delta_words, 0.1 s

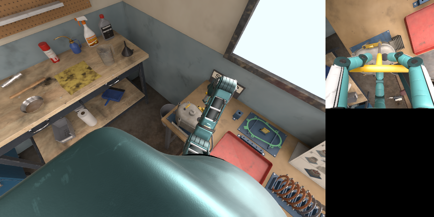R 281 620 422, 12 99 5, -16 7 -98, 38, tips 0 -27 152, 24 14 152, -23 14 153. Base. Camera 900, 0 86 52, 100 0 0

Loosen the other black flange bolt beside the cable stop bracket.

R right 1 down 29 tipaway 0 close 15t500510500i493496500m505497500
